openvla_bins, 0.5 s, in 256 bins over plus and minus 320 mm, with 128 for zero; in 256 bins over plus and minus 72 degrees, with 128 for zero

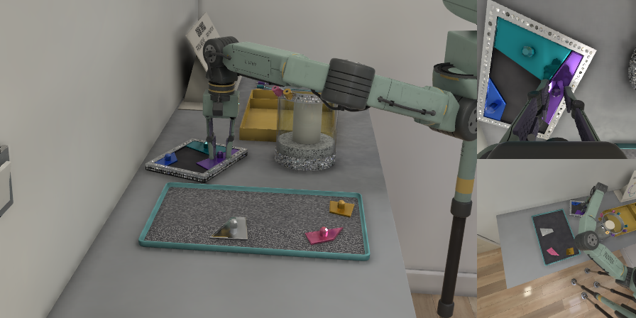R -44 -22 1836, -2 94 35, 100 5 -8, 26. Base. Camera 661, 2 -94 -35

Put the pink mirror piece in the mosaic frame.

129 116 122 128 128 128 65 128 128 128
